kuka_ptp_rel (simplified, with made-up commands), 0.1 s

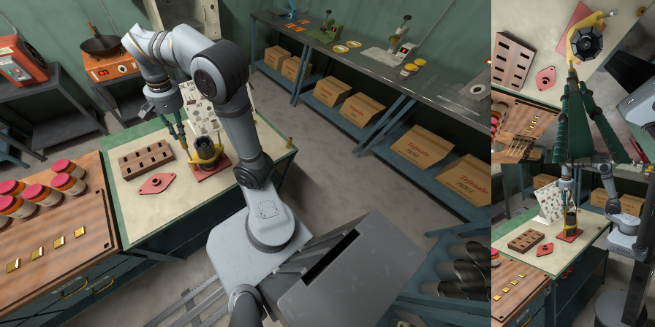R joints 16 -39 11 89 -26 95 9, 508 93 275, -1 4 -100, -27 -96 -4, 22. Torso joints 725. Base. Camera -2 130 747, 46 -31 -83, -56 -83 0

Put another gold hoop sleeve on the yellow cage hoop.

PTP_REL {A1 -0.22, A2 -0.19, A3 0.04, A4 0.55, A5 -0.14, A6 -0.51, A7 0.69}
GRIP(14.7)
